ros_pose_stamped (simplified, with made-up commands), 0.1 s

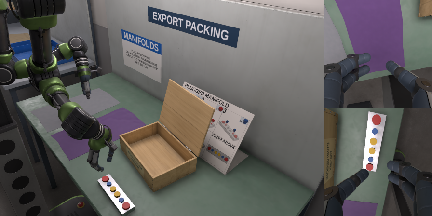R 136 -352 194, 0 0 -100, -98 -20 0, 31, tips 0 -24 146, 12 23 147, -12 24 147. L 294 57 254, 0 0 -100, -34 -94 0, 25, tips 0 22 146, 12 -20 146, -12 -21 146. Base. Camera -161 -1002 871, 56 63 -54, 75 -67 1
right_pose: {position: {x: 0.1365, y: -0.3519, z: 0.1936}, orientation: {x: -0.776, y: 0.631, z: 0.000, w: 0.000}}
right_gripper: {position: 0.0310}
right_thumb: {thumb_x: 0.0000, thumb_y: -0.0245, thumb_z: 0.1457}
right_index: {index_x: 0.0115, index_y: 0.0233, index_z: 0.1466}
right_middle: {middle_x: -0.0115, middle_y: 0.0239, middle_z: 0.1470}
left_pose: {position: {x: 0.2944, y: 0.0574, z: 0.2535}, orientation: {x: -0.985, y: 0.174, z: 0.000, w: 0.002}}
left_gripper: {position: 0.0253}
left_thumb: {thumb_x: 0.0000, thumb_y: 0.0218, thumb_z: 0.1457}
left_index: {index_x: 0.0115, index_y: -0.0204, index_z: 0.1462}
left_middle: {middle_x: -0.0115, middle_y: -0.0208, middle_z: 0.1465}
base: {forward: 0.0000, left: 0.0000, turn_left: 0.000}

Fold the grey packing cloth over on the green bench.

right_pose: {position: {x: 0.1369, y: -0.3539, z: 0.1933}, orientation: {x: -0.776, y: 0.631, z: 0.000, w: 0.000}}
right_gripper: {position: 0.0312}
right_thumb: {thumb_x: 0.0000, thumb_y: -0.0246, thumb_z: 0.1456}
right_index: {index_x: 0.0115, index_y: 0.0235, index_z: 0.1465}
right_middle: {middle_x: -0.0115, middle_y: 0.0245, middle_z: 0.1470}
left_pose: {position: {x: 0.2948, y: 0.0553, z: 0.2539}, orientation: {x: -0.985, y: 0.174, z: 0.000, w: 0.002}}
left_gripper: {position: 0.0252}
left_thumb: {thumb_x: 0.0000, thumb_y: 0.0215, thumb_z: 0.1457}
left_index: {index_x: 0.0115, index_y: -0.0205, index_z: 0.1461}
left_middle: {middle_x: -0.0115, middle_y: -0.0215, middle_z: 0.1464}
base: {forward: -0.0022, left: 0.0224, turn_left: 0.030}
